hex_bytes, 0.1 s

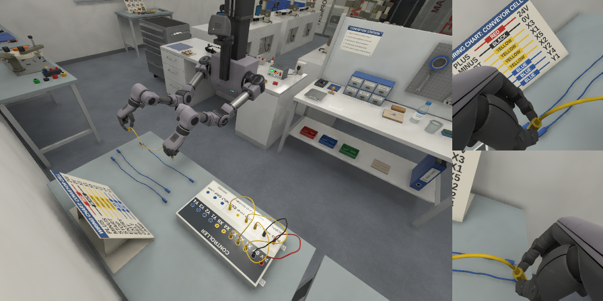R -519 739 938, 1 99 -15, -89 -6 -45, 2, tips 13 34 124, 21 57 126, 5 44 66, -12 42 59, -28 39 53. L -231 738 739, -6 100 1, 73 4 69, 1, tips 12 -35 124, 21 -57 125, 5 -45 63, -12 -43 56, -28 -40 51. Base. Camera 936, 4 68 73, 100 -6 0

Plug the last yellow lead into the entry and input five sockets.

8B47DA7788538E6841FFF80080080080080080080080080080080080080080080088B7DB75E7EF8DD857FF4800800800800800800800800800800800800800800800800800800
